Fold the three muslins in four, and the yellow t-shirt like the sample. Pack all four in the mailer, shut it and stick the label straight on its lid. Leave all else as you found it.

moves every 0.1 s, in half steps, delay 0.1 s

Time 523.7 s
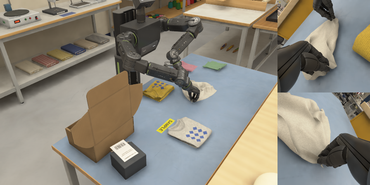C533 R575720561500600500597500526000t512534606i516544606m502541606r490538602l476540592e484655569 L565719608500600500430500572000t510466606i520459605m504457606r489462602l476460592e596642675

hold
hold
hold
hold
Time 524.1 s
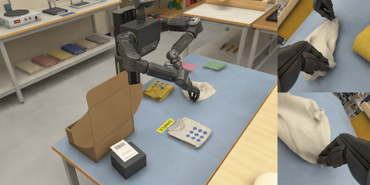C533 R575720561500600500597500526000t512534606i516544606m502541606r490538602l476540592e484655569 L565719608500600500430500572000t510466606i520459605m504457606r489462602l476460592e596642675

hold
hold
hold
hold
hold
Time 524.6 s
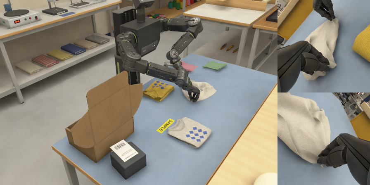C533 R575720561500600500597500526000t512534606i516544606m502541606r490538602l476540592e484655569 L565719608500600500430500572000t510466606i520459605m504457606r489462602l476460592e596642675

hold
hold
R501494504499504501500 L504486502499502501500
R503478506500508500500 L511472503497504500500
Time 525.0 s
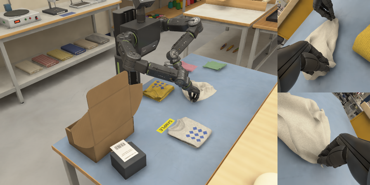C533 R575720561499600500597500526000t512534606i516544606m502541606r490538602l476540592e484655569 L565719608500600500431500572000t510466606i520459605m504457606r489462602l476460592e596642675

R508456509500514500500 L525456506497506500500
R512438510499516499500 L536446510500508500500e519462537
R517430512499520499500 L549438512499510499500e524456549
R522432512499524496500 L558434512497514497500
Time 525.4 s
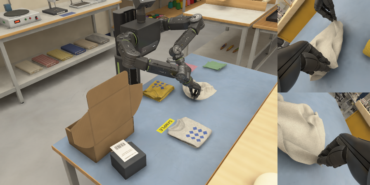C533 R577712562499600500598501518000t513534606i516544606m502541606r490538602l476540592e484651569 L571711608500600499434500575000t510466606i520459605m504457606r489462602l476460592e599637679

R528436512500526494500 L566438515496514498500
R532442511500526494500 L573442517496514498500
R534444510500524494500e524462511 L576446517494512497500
R534446510500522494500e526458514 L577446515496512496500
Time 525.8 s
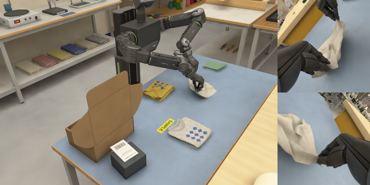C533 R581702563502600500600498504000t513534606i516544606m502541606r490538602l476540592e485643570 L581701610501600497440503580000t510466606i520459605m504457606r489462602l476460592e604631691

R535446508500522494500e528462515 L577446512496512496500
R535446508499522496500 L577446512497512497500
R537446507497522494500 L578446510494510497500
R535446505496520493500 L576446508493510496500e508490547
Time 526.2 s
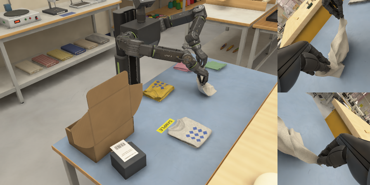C533 R589691564505600499599495488000t513534606i516544606m503540606r490538602l476540592e489636573 L597690612503600495447506584000t510466606i520459605m504457606r489462602l476460592e608628703

R537446507497520491500 L576446505493508496500e506490541
R538446505497520491500 L578446504493508496500e505494534
R539444504497518491500 L578444501493506496500e505498528
R538444503497518491500 L576444500492506494500e505502523
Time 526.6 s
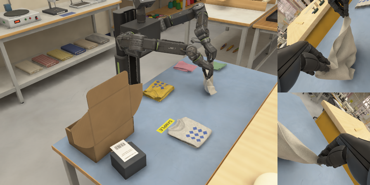C533 R596682565510599497596490476000t513534606i516544606m503540606r490538602l476540592e494630576 L611681613505599490452511587000t509466606i520459605m504457606r489462602l476460592e609626711

R538446503497518491500 L575446498490506495500e505504517
R537446504497520491500 L575446498492508497500e504506510
R538444503496520490500 L574446494490508495500e504508502
R537444501495522489500 L574444491492508494500e503510494
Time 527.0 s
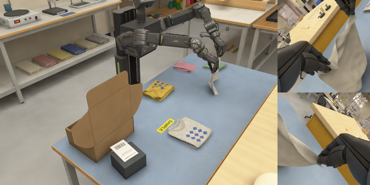C533 R603672565514599494592485465000t513534606i516544606m503540606r490538602l476540592e500625580 L625671612506599485456516588000t509466606i520459605m504457606r489462602l476460592e610626715

R533444500495520489500 L573444484490506493500e501510483
R530446500495518489500 L569444480489504494500e499510476
R526448498493516490500 L563448477488502493500e498510469
R521452496492514488500 L555454476488500493500e498510466
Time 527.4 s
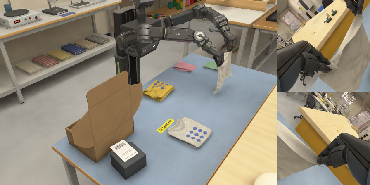C533 R610662565520597489586478454000t513534606i516544606m503540606r490538602l476540592e505621585 L639661609509597479460523589000t509466606i520459605m504457606r489462602l476460592e610627713

R514462498492512488500 L545462480488500493500e498510472
R508472500495510489500 L533472483489500494500e499510473
R501482501496508493500 L517484489492500497500e499508484
R499492501 L507492496
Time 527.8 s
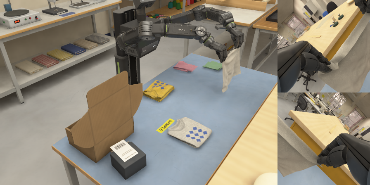C533 R613656564525595484581470449000t513534606i516544606m503540606r490538602l476540592e507617588 L647655605512595472461530587000t509466606i520460605m504457606r489462602l476460592e610629708

hold
hold
hold
hold
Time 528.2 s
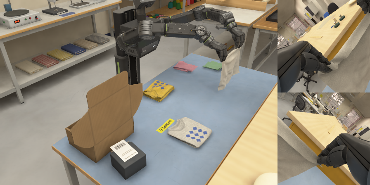C533 R613655564525595483580469448000t513534606i516544606m503540606r490538602l476540592e507617589 L648654604512595471461531587000t509466606i520460605m504457606r489462602l476460592e610629708

L496498501
R496500498 L494498500
L494498500
L494498500
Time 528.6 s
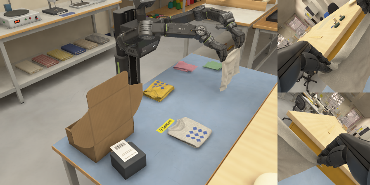C533 R613655564525595483580469448000t513534606i516544606m503540606r490538602l476540592e507617589 L648654604512595471461532587000t509466606i520460605m504457606r489462602l476460592e610629708

hold
hold
hold
hold
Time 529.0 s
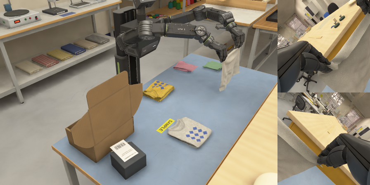C533 R613655564525595483580469448000t513534606i516544606m503540606r490538602l476540592e507617589 L647654604512595471461532587000t509466606i519460605m504457606r489462602l476460592e610629708

hold
hold
hold
hold
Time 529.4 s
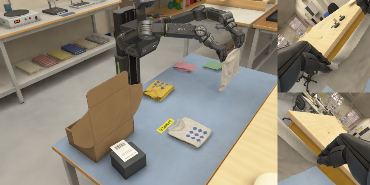C533 R613655564525595483580469448000t513534606i516544606m503540606r490538602l476540592e507617589 L647654604512595471461532587000t509466606i519460605m504457606r489462602l476460592e610629708

hold
hold
hold
hold
hold
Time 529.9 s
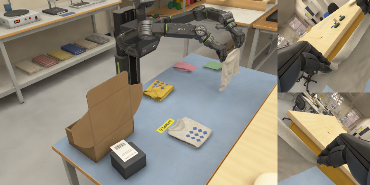C533 R613655564525595483580469448000t513534606i516544606m503540606r490538602l476540592e507617589 L647654604512595471461532587000t509466605i519460605m504457606r489462602l476460592e610629708

hold
hold
hold
Lt506474490
hold
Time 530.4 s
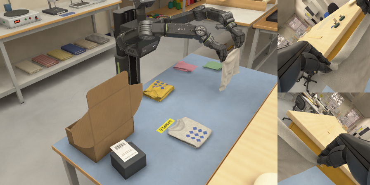C533 R613655564525595483580469448000t513534606i516544606m503540606r490538602l476540592e507617589 L647654604512595471461532587000t509466605i519460605m504457606r489462602l476460592e610629708

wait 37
R487504509501500501500 L488504511503500500500
R477508519503500503500 L481512521504500502500
R465518527504500504500 L471524530507500502500
R458528534505500506500 L465536536508500503500
R455542537507500507500e474506481 L459548538510500505500
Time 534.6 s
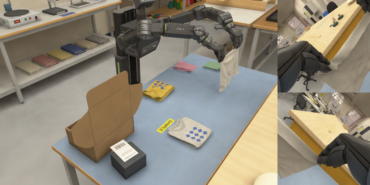C533 R610657566524596484580471448000t513534606i516544606m503540606r490538602l476540592e504615588 L645656607512596473461529587000t509465605i519460605m504457606r489462602l476460592e610629711

R453552538507500510500e477510481 L458556540510500505500
R456560535507500510500 L456562538510500505500
R459566535507500510500 L459566535510500505500
R459568535505500509500 L459568535510500505500e505508520
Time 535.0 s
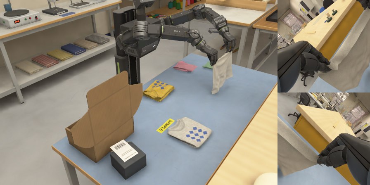C533 R602666573519597487582477447000t513534606i516544606m503540606r490538602l476540592e499616585 L637666614510597478460524589000t509465605i519460605m504456607r489462602l476460592e611629718

R459570535505500509500 L461568534510500505500
R458570534505500509500 L459568535510500505500
R458568534505500509500 L458568534510500505500
R458566534505500509500e495536480 L459568535510500505500
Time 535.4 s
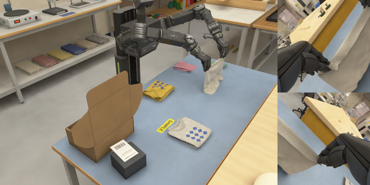C533 R595679579514598491583483446000t513534606i516544606m503540606r490538602l476540592e497618582 L630679620507598484460518590000t509465605i519460605m504456607r489462602l476460592e612631723

R458566537505500509500 L458566537508500503500
R458566537505500509500 L458566537508500503500
R455566537505500506500 L455566537508500503500e504516513
R453564538505500506500 L455564537508502503500
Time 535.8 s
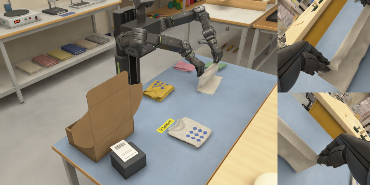C533 R587691586509599494583489446000t513534606i516544606m503540606r490538602l476540592e496624579 L623691626505599489459512590000t509465605i519460605m504456607r489462602l476460592e613635727

R452564539504500507500 L453562538508500503500
R452560539504500507500 L453560541507500504500
R453560541504500507500e504522493 L452560542507500504500
R452558542505500506500e504522493 L452558542507500504500
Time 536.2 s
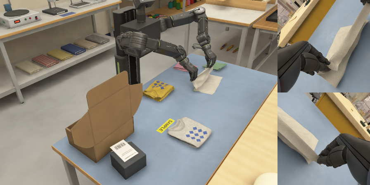C533 R580701592506600496584492446000t513534606i516544606m503540606r490538602l476540592e495629577 L616701632504600493459508591000t509465605i519460605m504456607r489462602l476460592e614639729

R450556544505500506500e506522495 L449556542507500502500
R451548541503500506500 L451548541507500502500
R452540539503500506500 L452540539506500503500
R458528534e496530490 L459528535
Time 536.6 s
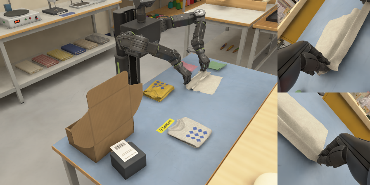C533 R571713600502600499584497445000t513534606i516544606m503540606r490538602l476540592e495633575 L606713641502600498459503591000t509465605i519460605m504456607r489462602l476460592e615644732

R467520529503500503500e491534487 L468520527504500502500
R480510516e492526491 L480510516
Re496514496
hold
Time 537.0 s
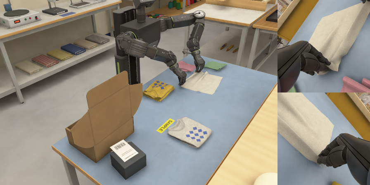C533 R565717606501600500584500445000t513534606i516544606m503540606r490538602l476540592e494638574 L600717646500600500459500591000t509465605i519460605m504456607r489462602l476460592e615646734

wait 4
L499500501
R500498500 L501500501
hold
hold
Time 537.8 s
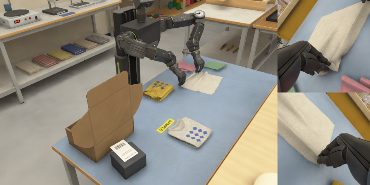C533 R564718606500600500584500445000t513534606i516544606m503540606r490538602l476540592e494638573 L600718646500600500459500591000t509465605i519460605m504456607r489462602l476460592e615646734

hold
R497500500 L497500503
R497502500 L496502501500498500500
R497504503 L494504503500496500500
R497506503499498501500 L494504503500494500500
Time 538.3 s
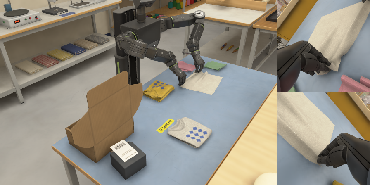C533 R564718606500600500584500445000t513534606i516544606m503540606r490538602l476540592e494638573 L600718646500600500458500591000t509465605i519460605m504456607r489462602l476460592e615647734

R497506503 L496504504500494500500
R499506501 L496504504
hold
L497500503500498500500
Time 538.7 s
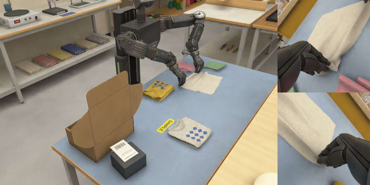C533 R564719606500600500584500446000t513534606i516544606m503540606r490538602l476540592e495639574 L599719647500600500456500590000t508465605i519460605m504455607r489462602l476460592e615647734

L499500501
hold
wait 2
Rt502516493i501491496m501499498r499505501l499504501 Lt506483494i498505498m499504497r499495501l499496501
Rt500498498i502506500m500512500r498518502l498516502 Lt504503499i500491501m499491499r498482502l498485502
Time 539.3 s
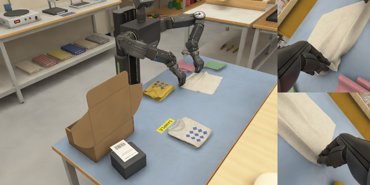C533 R564719606500600500584500446000t513534606i516544606m503540606r490539602l476540592e495639574 L599719647500600500455500589000t508465605i519460605m504455607r489461602l476460592e615648734

Rt500481499i501519500m500521500r499524501l500526500 Lt504519500i499476502m499484499r499477501l500476501
Rt499477500i500518500m501523501r501523500l502522499 Lt505524499i499474500m500481499r501479499
Ri500516499m501515500r502511498 Li499481498l501488498
Rr501505498l501505499 Lt500509499i499492498r501494499l501494498
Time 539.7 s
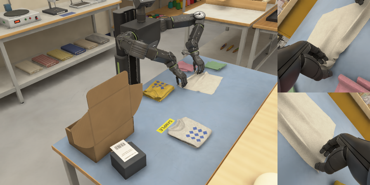C533 R564719606500600500584500446033t513517605i518562606m503563606r489564604l476565593e495639574 L599719647500600500455500589032t513483605i518438606m503438606r489437603l476437593e615648734

Ri500503499 Ll501496499
Rt500499500
hold
Rt500501500
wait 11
R496488504 L494488503499496499500
R494476505 L493476504499492499500
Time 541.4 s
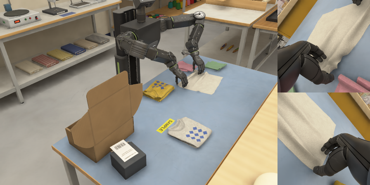C533 R564719606500600500584500446041t513512605i518566605m504566605r490567602l477568592e495639574 L599719647500600500455500589042t512488604i518434605m503434606r489434603l477432592e615648734

R494460505501502499500 L494462505500490500500e497478500
R498452504 L496454504500488500500e496470498
R509450495503500500500 L506450500500480500500
R520454484501498501500 L516452493500474500500
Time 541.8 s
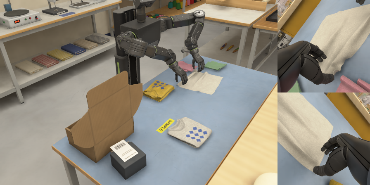C533 R564713607500600500584500445041t513512605i518566605m504566605r490567602l477568592e493636574 L599713648500600500450500586042t512488604i518434605m503434606r489434603l477432592e615645734

R533458474500496500500 L526456490500472500500
R539462469e505478509 L533462486501474499500
R545464466e508478509 L537464484501476499500
R544466465500498500500 L537466484500478500500
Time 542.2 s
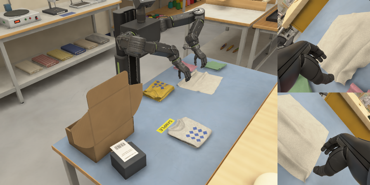C533 R569706603500600501585501447041t513512605i518566605m504566605r490567602l477568592e492631575 L603705646500600500436500577042t512488604i518434605m503434606r489434603l477432592e614641733

R542468466 L536468486499482499500
R539470469 L533470488499484499500
R532476476499498499500 L527476491500488500500
R523482481 L520482492500490500500
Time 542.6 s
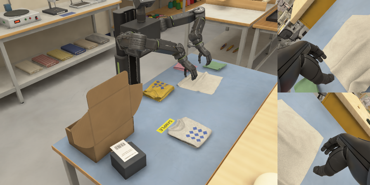C533 R577700596499600501585501448041t513512605i518566605m504566605r490567602l477568592e494629576 L610700643500600500427500569042t512488604i518434605m503434606r489434603l477432592e614638731

R515488489 L511488495
R506494495
hold
hold
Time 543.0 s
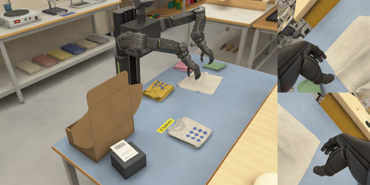C533 R581698593500600501586501448041t513512605i518566605m504566605r490567602l477568592e495629577 L613698642500600500424500566042t512488604i518434605m503434606r489434603l477432592e614637730

R499510501t500503500i500498501m500497500r500497500l500498500 L497510500500498500500t500497500i500502500m500503499r500503500l500503500
R501522501t500504499i500498500m500499499l500497500 L497522500500494500500t500495500m500502499
R504536502t501511498i500495499m500497499 L499536499500492500500t501489499i500505500m500503500
R507544502t500502500i500498500m500499500e524522502 L499544499501488499500t500498500i500501500m500500501
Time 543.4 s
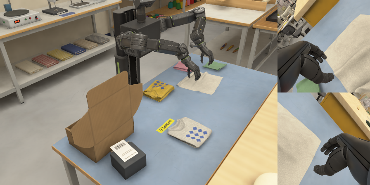C533 R581700593500600500586500448036t513516604i518564605m504564605r490564602l477566592e495630576 L613700642500600500423500564036t513484604i518435605m503436605r489436603l477434592e614638729

R507554502t500498500e523526501 L499554499501486499500t500493499i500504500m500503500
R506558503e521530499 L497558500499484499500t500504500i500499500m500501500
R501558501e521534499 L499558501499488499500
R500554503 L499554501500492500500t500505501m500499500
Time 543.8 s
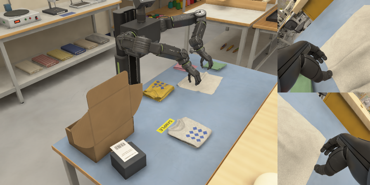C533 R583710594500600500586501448035t513516604i518563605m504564605r490564602l477565592e499634576 L613710641500600500418500557030t513481604i518438605m503438605r489436603l477434592e615642725

R499544501 L499544501500496500500
R499534501 L499534501e500514486
R497520500 L499520501
hold
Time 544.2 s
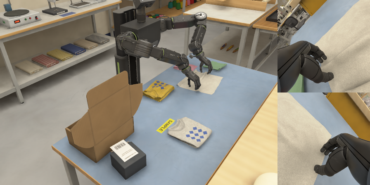C533 R583717594500600500586501448035t513516604i518563606m504564605r490564602l477565592e501639576 L613717641500600500416500555035t513484605i518437605m503437605r489436603l477435592e615646722

hold
R499498501
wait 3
R499500501 L497500500
R499504501 L497504500
R499508501 L499506501
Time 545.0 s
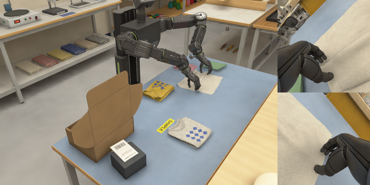C533 R583719594500600500586500448035t513516604i518563606m504564605r490564602l477565592e501640576 L613719641500600500416500555035t513484605i518437605m503437605r489436603l477435592e615646722

R499510501 L499508501
R499508501 L499508501
R497508500 L499508501
R497508500 L499508501
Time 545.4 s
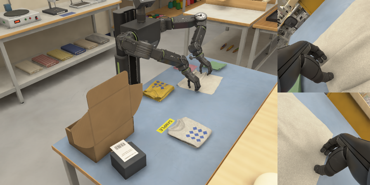C533 R583720594500600500586500448035t513516604i518563605m504563605r490564602l477565592e502641576 L613720641500600500416500555035t513484605i518437605m503437605r489436603l477435592e615647721

R497508500500500500500 L499510501
hold
L500508500t500501500
Rt500500501
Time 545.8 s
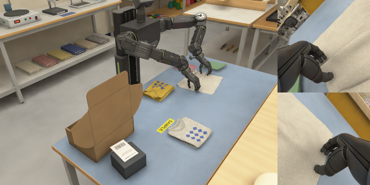C533 R583720594501600500586499448035t513516604i518563605m504563605r490564602l477565592e502642576 L613720641500600500416500555035t513484604i518436605m503437605r489436603l477435592e615647721

R499506501i499501500m499500501
hold
hold
Rt500499500
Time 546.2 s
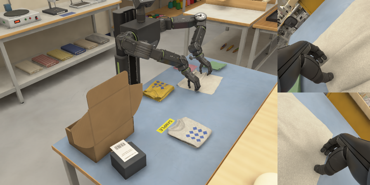C533 R583720594501600500586500448035t512516605i517563605m503564605r490564602l477565592e502642576 L613720641500600500416500555035t512485604i518437605m503437605r489436603l477435592e615647721

Ri501500500m500499500 Lm501499501
Rt500505500i501495500m500495500r500495500l500496500 Lt500495500i500504500m500504500r500506500l500505500
L499506501
Ri500495500m500495500r500495500l500496500 Li500504500m500504500r500506499l500505500
Rt501506500i500495500m500495500r500495500l500495500 Lt500495500i500504500m500504500r500506499l500505500
Ri500495500m500495500r500495500l500495500 Li500504500m500504500r500506500l500505500
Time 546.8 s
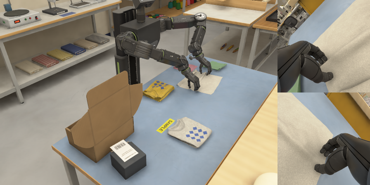C533 R583720594500600500586500448028t512518605i518559605m503559605r490559602l477561592e502642576 L613720641500600500416500555030t512483604i518440605m503441605r489442602l477439592e615647721

Rt500506500i500495500m500495500r500495500l500495500 L501508501t501495500i500504500m500504500l500505500
Rt500507500i500495500m500495500r500495500l500494500 Lt501494500i500504500m500504500r500505500l500505500
Ri500494500m500495500r500495500l500494500 L501508501500498500500i500504500m500504500r500506500l500505500
Rt500508499i500494500m500495500r500495500l501494500 Lt500499499i500504500m500504500l500505500
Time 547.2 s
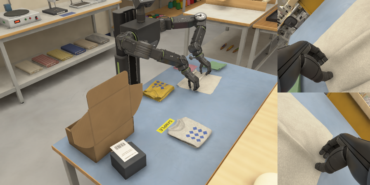C533 R583720594500600500586500448020t512521605i518554606m503553605r490553602l476555592e502641576 L613720641500600500416500555024t512482605i517445605m503446605r489449602l476446592e615647721

Rt501503499i500494500m500495500r500495500l501494500 L500508500i500504500m500504500r500505500l500505500
Ri500493499m500495500r500495500l500494500 L500506500i500504500m500504500r500506500l500506500
Ri500493500m500495500r500495500l500494500 Lt500499500i500504500m500504500r500506500l501506500
R496506501i500494499m500495500r500495500l500494500 L497506503i500504500m500504500r500506500l501506500
